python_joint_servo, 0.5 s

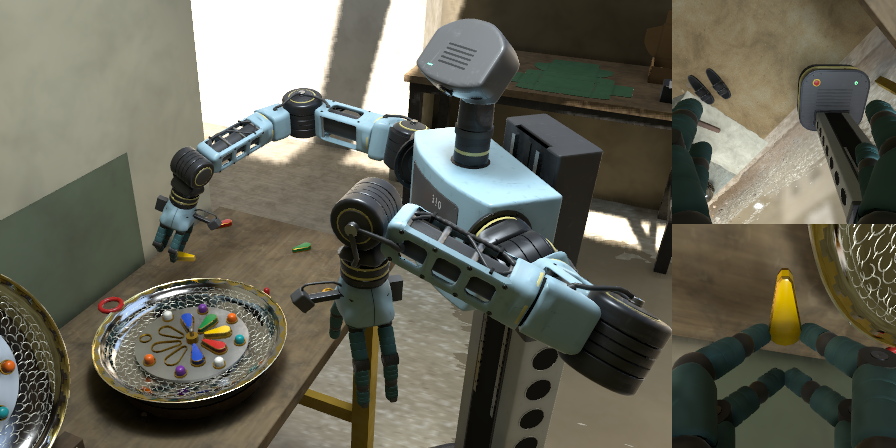R joints 98 55 -105 89 77 -72 -27, 587 -335 140, 31 -15 -94, 43 90 -1, 18, tips 19 -16 131, 19 18 131, -19 7 127, -19 -6 127. L joints 161 75 -131 118 118 -107 131, 353 324 334, 0 0 -100, 0 -100 0, 112, tips 19 66 131, 19 -66 131, -19 -66 131, -19 66 131. Torso joints 683. Base. Camera 567 944 919, -24 -83 -50, -96 27 1
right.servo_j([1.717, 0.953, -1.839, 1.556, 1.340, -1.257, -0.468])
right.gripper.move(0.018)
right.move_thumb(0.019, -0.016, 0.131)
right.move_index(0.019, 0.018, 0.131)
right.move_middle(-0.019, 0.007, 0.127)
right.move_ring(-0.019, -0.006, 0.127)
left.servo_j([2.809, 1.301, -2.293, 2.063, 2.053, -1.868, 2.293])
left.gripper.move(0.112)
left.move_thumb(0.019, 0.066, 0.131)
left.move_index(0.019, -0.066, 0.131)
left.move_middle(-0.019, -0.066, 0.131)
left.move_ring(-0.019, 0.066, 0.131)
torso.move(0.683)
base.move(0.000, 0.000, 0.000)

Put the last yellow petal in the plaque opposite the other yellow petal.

right.servo_j([1.671, 0.563, -1.787, 1.368, 1.403, -1.204, -0.646])
right.gripper.move(0.003)
right.move_thumb(0.019, -0.005, 0.127)
right.move_index(0.019, 0.002, 0.125)
right.move_middle(-0.019, 0.003, 0.126)
right.move_ring(-0.019, -0.002, 0.125)
left.servo_j([2.809, 1.304, -2.294, 2.066, 2.052, -1.868, 2.294])
